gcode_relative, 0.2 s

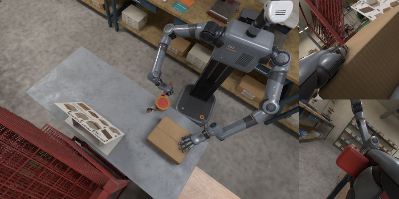R 356 -295 37, 7 47 -88, 18 86 48, 22, tips 17 -7 123, 23 31 83, 6 31 75, -12 28 72. L 667 -40 51, 34 -25 -90, -73 54 -43, 27, tips 53 -104 74, 33 -143 96, 6 -153 101, -22 -146 94. Base. Camera 1035 -256 1299, -40 -12 -91, -42 90 7

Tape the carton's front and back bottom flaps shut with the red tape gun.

T1 G91 G1 X0.3 Y-0.9 Z5.7
T2 G91 G1 X0.0 Y0.0 Z0.0 A0.0 B0.0 C0.0 S12.3
T2 M100 (ring) -0.1 0.5 1.6
